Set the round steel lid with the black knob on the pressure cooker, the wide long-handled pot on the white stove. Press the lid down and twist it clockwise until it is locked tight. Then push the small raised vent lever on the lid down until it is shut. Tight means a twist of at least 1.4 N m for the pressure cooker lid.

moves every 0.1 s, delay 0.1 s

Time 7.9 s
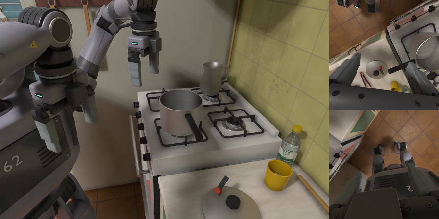C532 R451577345500600499455499411094e416539285 L485570406501600500545500589094e449539463

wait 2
L501501502499499500500
L503502504498499500500
L505503507497498499500
L507504509496497499500e496507510
L508505511495496499500e495509511
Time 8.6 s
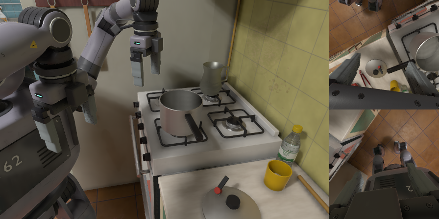C532 R451577345500600499455499411094e416539285 L487571408502600495542503591094e449542467

L509507513493495500500e496514514
L511509515492495500500e497517516
L513511516492495499500e498520518
L514515515491495499500e499524519
L514518513490496500500e499527518
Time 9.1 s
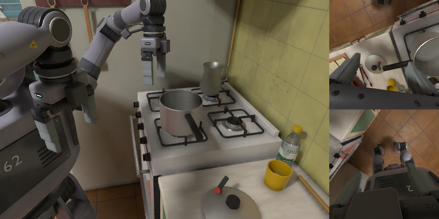C532 R451577345500600499455499411094e416539285 L493576416504598480533517593094e447552476

L515521512489496500500e501530517
L516524509488497500500e504534516
L516528503488498501500e506536514
L516531497488499501500e510538510
L515532490488501501500
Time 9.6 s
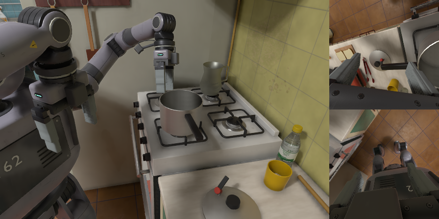C532 R451577345500600499455499411094e416539285 L501589419504592461529537588094e449567482

L514532482489503500500e517539502
L513532473489505500500e521538498
L510529466490507501500e523535493
L506523463491507501500e523529490
Re500500500 L503519462491507502500e521522489
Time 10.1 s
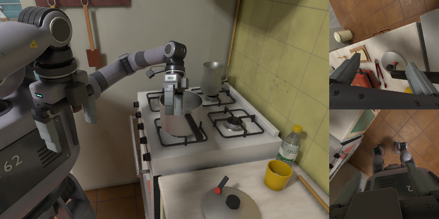C532 R451577345500600499455499411094e417539285 L508606404497581441536556574094e462591481

L500514465492506502500e518513489
Re500501500 L498510464493506503500e518509488
L496510466494505504500e517505488
L496508468495505503500e516503488
L494508468496506502500e517499487
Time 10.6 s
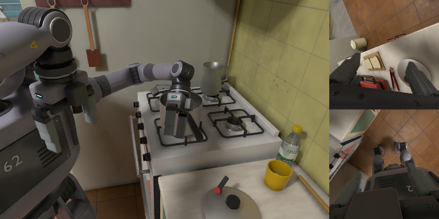C532 R451577345500600499455499411094e417539285 L507612385485572433540567563094e471596474

L494507468498506502500e518496485
L494507470499505502500e517494485
L493507472500505501500e515492486
Re501500499 L493507476501504500500e513489487
Re501502500 L494508478501504500500e512486487
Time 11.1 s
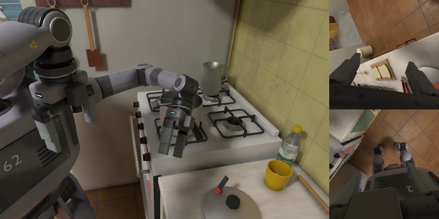C532 R451577345500600499455499411094e417539284 L503616369477571434545569558094e480592466

L495508480502503499500e510485487
L496507484503502499500e509484487
L497507487504502498500e507483489
L500508490504501497500e506480488
L501508492504500497500e504481490
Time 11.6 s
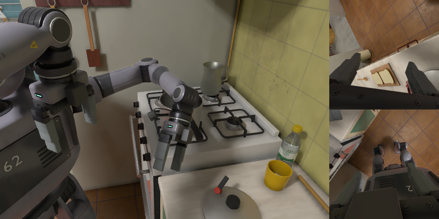C532 R451577345500600499455499411094e417540285 L501620361476575439549564559094e485583459

L502507495505500497500e503482491
L503507498505500497500e502483491
L505506499504499497500e500483493
L505505501504498497500e499484494
L506504502504498497500e499485495
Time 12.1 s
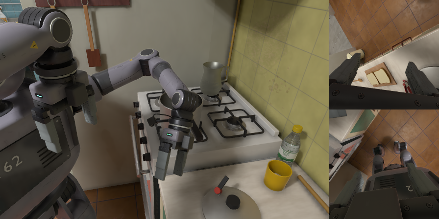C532 R451577345500600499455499411094e417540285 L503624359481581445551556565094e485573455

L506503503503499497500e498487497
L506503503503499498500e499489495
L505502503503499498500e498490497
L504501502502499498500e498492498
L503501502501499498500e498494499
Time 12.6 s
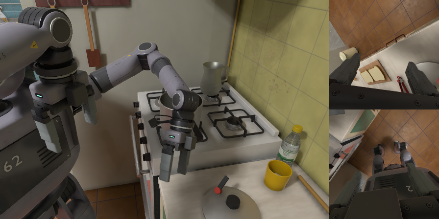C532 R451577345500600499455499411094e417540285 L506625360486585449552551569094e485568453

L502501502501499499500
hold
hold
L511504501503501498468
L523508503507501496500e509505488
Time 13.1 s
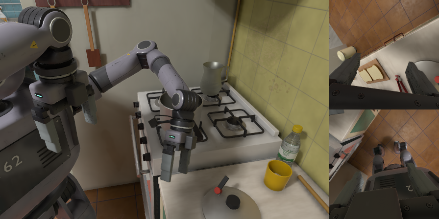C532 R451577345500600499455499411094e417540285 L509626361488586451553548570094e485567452

L535513505510501494500e514511482
L543518506513502492500
L548519507514502491500
L550518507515502491500
L550518507515502491500
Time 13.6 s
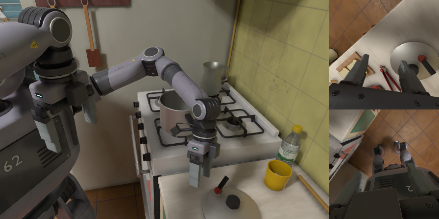C532 R451577345500600499455499411094e417540285 L532634364499596473560522577062e492570437

L549519507514502491500
L546523506512502492500
L540526504509502494500
L530524502
L520518501501500498500
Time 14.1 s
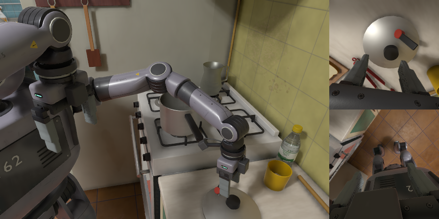C532 R451577345500600499455499411094e417540285 L554646367510599491564501577062e497578419

L510509500
L503503500
hold
hold
L503511501500499500500
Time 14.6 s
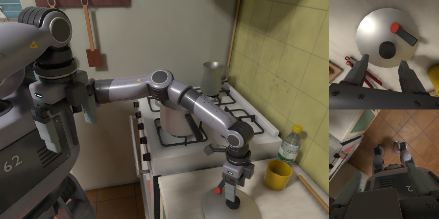C532 R451577345500600499455499411094e417540285 L557649367511599491564500577062e497581417

L506522501
L505531501500499500500
L503532501
L501529500
L500525500
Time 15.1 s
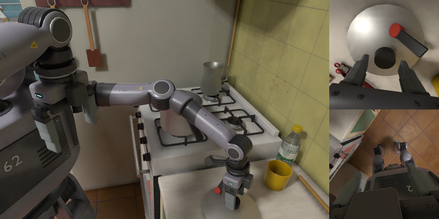C532 R451577345500600499455499411094e417540285 L559662367511599491562500578062e498588414

L500519500
L500514500
L500508500
L500503500500500500460
L500501500500500500460
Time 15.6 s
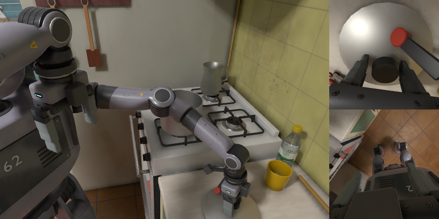C532 R451577345500600499455499411094e417540285 L559670367511599491562500578062e498594412

L500502500500500500460
L500502500500500500460
L499503500500500501490
L500503500500500501490
L500503500500500500490
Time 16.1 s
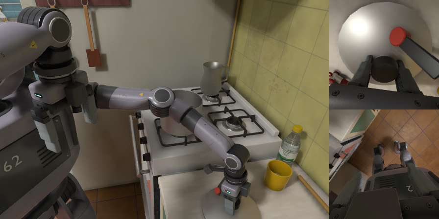C532 R451577345500600499455499411094e417540285 L559670367511599491562500578047e498594412

hold
hold
hold
hold
hold
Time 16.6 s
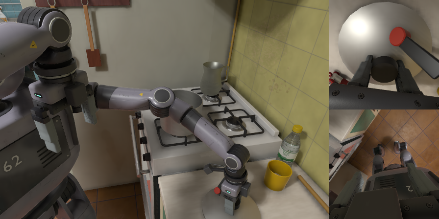C532 R451577345500600499455499411094e417540285 L559670367511599491562500578047e498594412

hold
R501498500 L500500500e501497498
R501491500e499490500 L500494500e500490498
R500483500e499481500 L500484500e500482498
R499478500e499477500 L500475500500500500500e500477499
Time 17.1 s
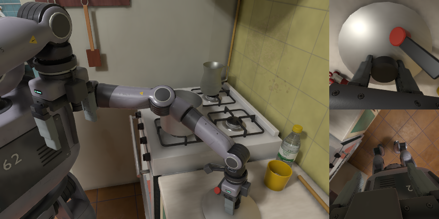C532 R452573345500600499455499411094e416535285 L560667367511599491562500578047e498590412

R499479500e500478500 L499474500e500477500
R500484500e500483499 L500480499e500481500
R500493500e500492499 L500489500
L500496500
hold
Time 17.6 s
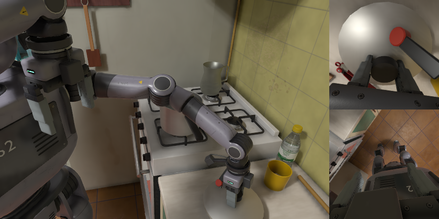C532 R452566345500600499455499411094e416528285 L559660367511599491562500578047e498583412

hold
R499499500
R500499500500500500460 L499497500
R505503502502500499460 L500487500
R513509505504500497460 L501474501
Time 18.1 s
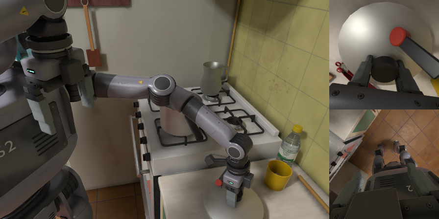C532 R453567345500600500455500411094e417529285 L559658367511599491562500578047e498582412

R522516508508501496500 L502461506500502500500
R530521511511501495460 L503452512500505500500
R534525515512501493460 L506447517500507500500e498474515
R534527517513501493460 L506446519500508500500e497474513
R529527519513501493460 L504448519500508501500e496478511
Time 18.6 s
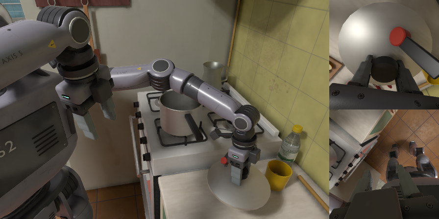C532 R468579352510598519455522413054e424538282 L561634374510599490570500572047e497570419

R526528522514501492500 L504447520500509500500e496480511
R523528524514501492473 L501450525500509500500e494480515
R521528526514501492500 L496452530500509500500e492480522
R519528527514501492500 L489460536500510500500e490482532
R518529528514501492500 L484467541500510500500e486485540
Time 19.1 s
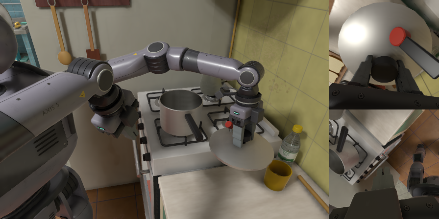C532 R481594365524587543459549423000e430550280 L560608389508599488582500558047e493559431

R518528528514501492500 L479478544500509500500e483491546
R517528528514501492500 L474486546500509500500e480497550
R517528528514501492500 L470493547500509501500e477503550
R518529528514501492500 L469497547501509501500e475509547
R519527527514501492500 L469500546501508500500e474514544
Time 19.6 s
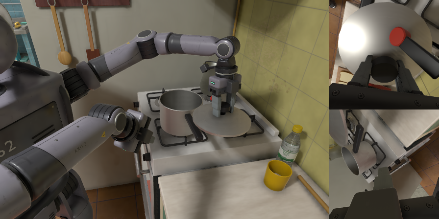C532 R491610380537569562467572439000e436563282 L546602414506599487590500543047e482559457

R519525527514501492500 L469501546500508500500e471518542
R517521527514501492500 L469500546500508501500
R516517525514501493500 L469500545500507501500
R515514523514501493500 L469501546500507501500
R514510522514501492500 L470502546500508501500
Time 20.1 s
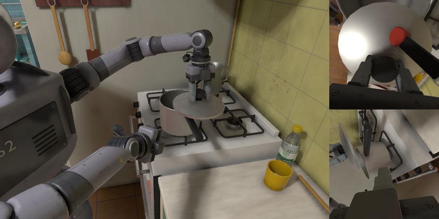C532 R500621394545545577478589461000e441580290 L529604439504599486596500529047e467572477

R514507521514501492500 L474503542501506501500
R514506519513502493500 L479504536
R511505515510501494500 L484504530
R507504511507501496500 L488504526
R504502506504501498500 L493502516500500500500
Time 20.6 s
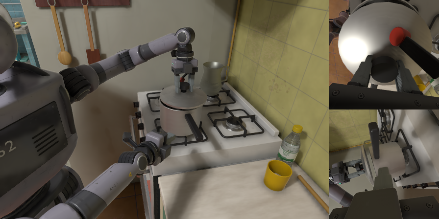C532 R506624404551523583488597481000e439600298 L519607458503599486597500523047e456585484

hold
hold
hold
L499502498
L499506497
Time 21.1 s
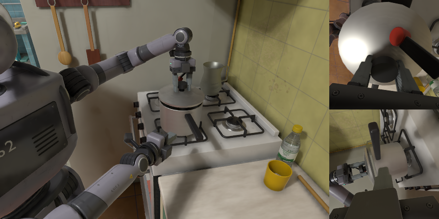C532 R506624404551521583489598482000e439602299 L518608459503599486597500523047e455586484

L499506498501500500500
L500504499
L500503500
L500503500
L499504500
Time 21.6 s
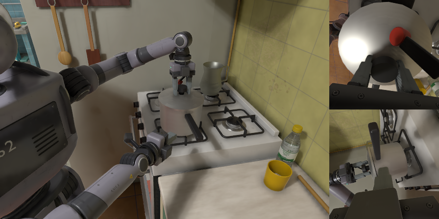C532 R507624404551521583489598482000e439602299 L518611458503599487597500523047e455587485

L499504500
L499506501500502502500
L499508501500504502500
L499508501500507503500
L499508501500510503500
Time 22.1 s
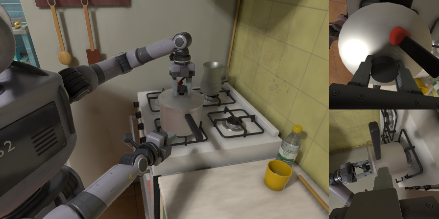C532 R506624404551521583489598482000e439602299 L518611458503599487598499517047e454587485

L499508501500513503500
L499508501500516503500
L499508501500517503500
L499508501500517503500
L499508501500517503500
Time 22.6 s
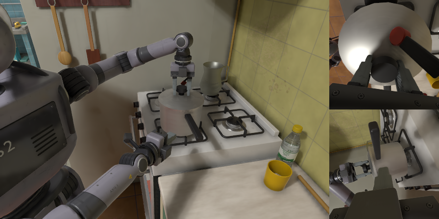C532 R506624404551521583489598482000e439602299 L518611458500599487599498489047e455586484

L499508501500517503500
L499508501500516504500
L499509501500517504500
L499510502500517504500
L499512502501517504500
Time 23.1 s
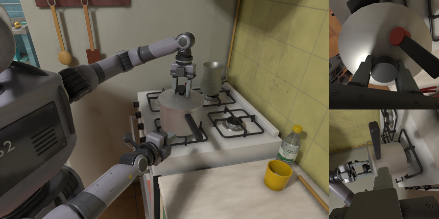C532 R506624404551521583489598482000e439602299 L518611458497599487592498462047e456585484

L499514502501517505500
L499516503501518505500
L499518503501518505500
L498519503501518505500
L497520503500518505500
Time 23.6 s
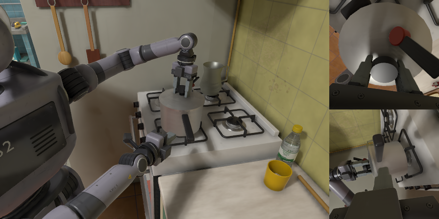C532 R506624404551521583489598482000e439602299 L518611458493599490575499434047e458582483

L497520504500518505500
L497520504500518506500
L497520504500517506500
L496520503500517506500
L496520503501516506500
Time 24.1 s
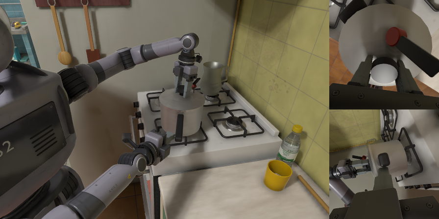C532 R505624405551521584489598482000e439602299 L518611459491599492558498418047e459581483

L495520502
hold
hold
hold
L494520502501507506500
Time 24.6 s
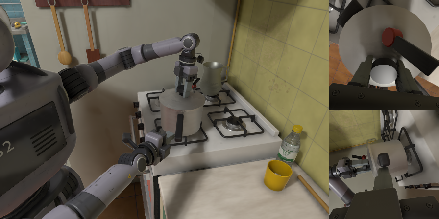C532 R505624405550521584489598482000e439602299 L519611459491599492554499416047e459581482

hold
L494521501
hold
Le497501502
L495521502500507506500
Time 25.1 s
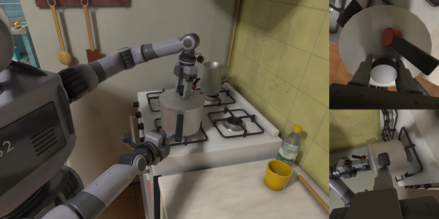C532 R505624405550521584489598482000e439602299 L518611459491599492553499415047e459581482

Le497500502
hold
Le498500501
L495522502
Le499502501
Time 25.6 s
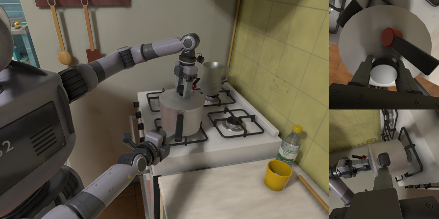C532 R505624404550521584489598482000e439601299 L518611459491599492553499415047e459580483

Le499503500
Le497502502
Le498501501
Le497501502
L494523501e498502501
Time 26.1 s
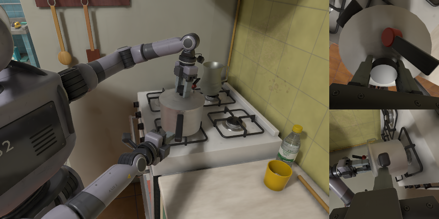C532 R505624404550521584489598482000e439601299 L518611459491599492553499415047e459580483

Le498502501
Le498502501
L494523502500506506500e498502501
Le498502501
Le498502501
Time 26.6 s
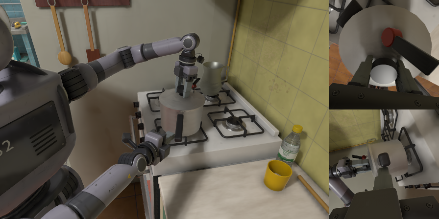C532 R505624404550521584489598482000e439601299 L518611459491599492553499415047e459580483

Le498502501
Le498503501
Le498503501
Le496502502
Le497501501
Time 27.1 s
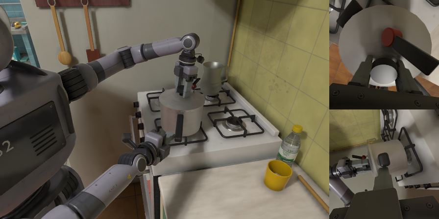C532 R505624404550521584489598482000e439601299 L518611459491599492553499415047e459580483

L494524503e497501501
Le488444499
Le487431496
R503502503500500500500 L503502503500500501500e494470501
Le500482499
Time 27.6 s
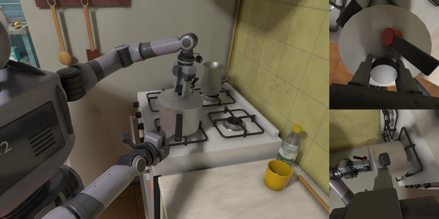C532 R504623404550520584490598483000e439601299 L516611461491599492556498417047e456579484

Le506485497
R505503501 Le509496495
L509502492500503500500
L504502495e505502499
hold
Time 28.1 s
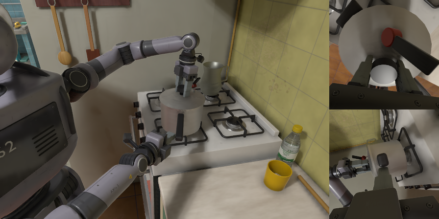C532 R506624405550520584489598483000e439602299 L519611460491599493553499415047e458576483

hold
L500504499500500501517
hold
hold
hold
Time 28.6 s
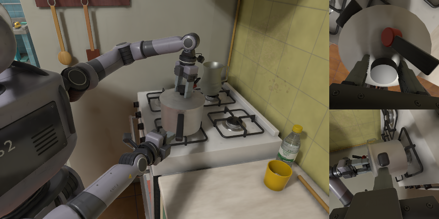C532 R505624405550520584489598483000e439602299 L519611460491599493553499415064e458576483

hold
hold
Le497494500
L499503501
Le497488500
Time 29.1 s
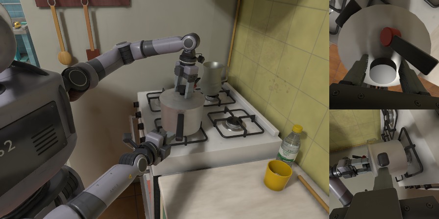C532 R505624405550520584489598483000e439602299 L519611460491599493553499415063e458575483

Le496485500
Le496482499
L500503501e496480498
Le496478497
Le496477496
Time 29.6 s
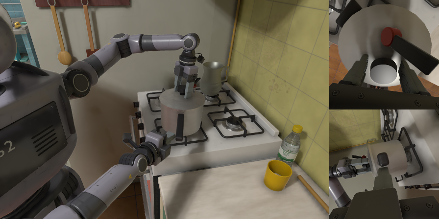C532 R505624405550520584489598483000e439602299 L519611460491599493553499415064e456567483

Le497475494
Le498474492
Le498475491
L500503501e499477490
L500495501e499482492
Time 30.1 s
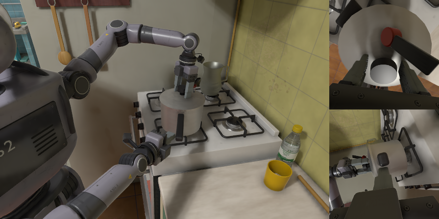C532 R505624405550520584489598483000e439602299 L519611460491599493553499415064e454551478

L501483501e499487494
L506469501500500499500e501487492
L512462500502500498460e506485488
L524464500504500496460e514485483
L535472500505500494460e522486477
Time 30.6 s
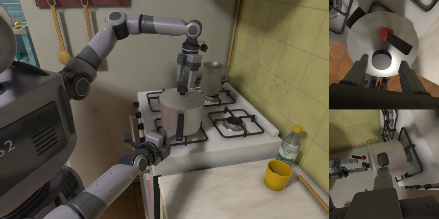C532 R505624405550520584489598483000e439602299 L525595460494600496553500415064e457544472

L534485500504500494500e522491479
L526497501503500496460
L514501502501500498476
L505501501
hold
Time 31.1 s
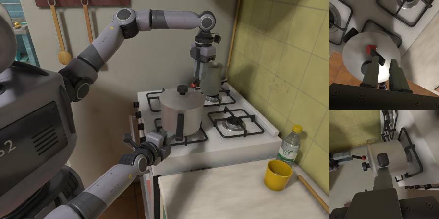C532 R505624405550521584489598483000e439602299 L536591460500600500553500415000e465542465

hold
L500501500
hold
hold
L497501502
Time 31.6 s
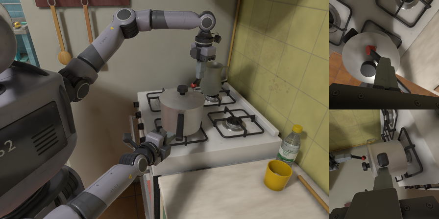C532 R505624405550521584489598483000e439602299 L536592460500600500553500415000e465542465

L494502504
L496504503
L499507500
L501509497
L502510495
